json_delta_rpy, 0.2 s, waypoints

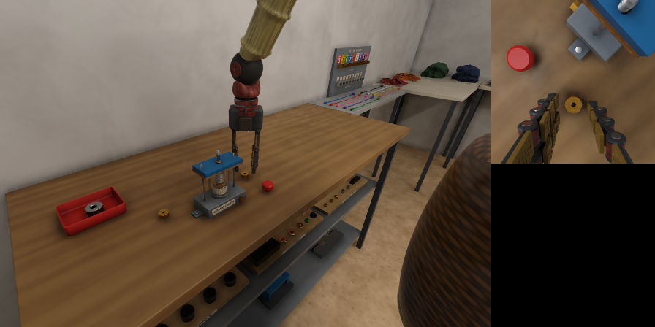R 618 194 46, 0 0 -100, 48 88 0, 38. Camera 52 501 409, 77 -42 -49, -47 -88 1

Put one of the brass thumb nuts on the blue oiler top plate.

{"arm": {"position": {"x": 0.3, "y": 0.1, "z": -13.8}}}
